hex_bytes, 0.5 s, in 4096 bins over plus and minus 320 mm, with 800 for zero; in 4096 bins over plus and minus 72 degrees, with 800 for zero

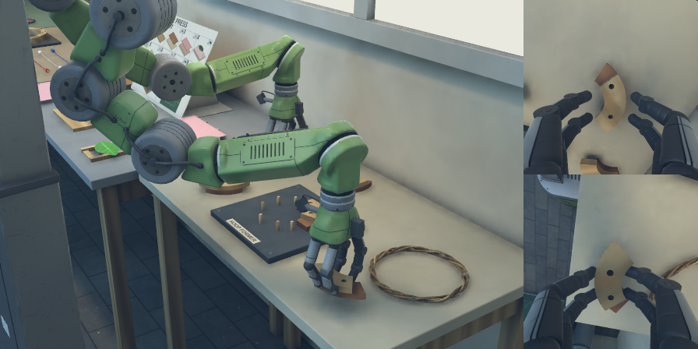R 121 671 1001, 0 100 -1, 68 0 74, 35, tips 18 -25 146, 18 26 146, -18 25 146, -18 -26 146. L 53 669 1611, 0 100 0, 62 0 79, 55, tips 18 36 147, 18 -35 147, -18 -35 147, -18 35 147. Base. Camera 721, -1 42 91, 100 2 0

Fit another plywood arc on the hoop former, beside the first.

8C28FF77F7FA806485D6B8008008008008008008008008008008008008008008008008008008F9800800800800800800800800800800800800800800800
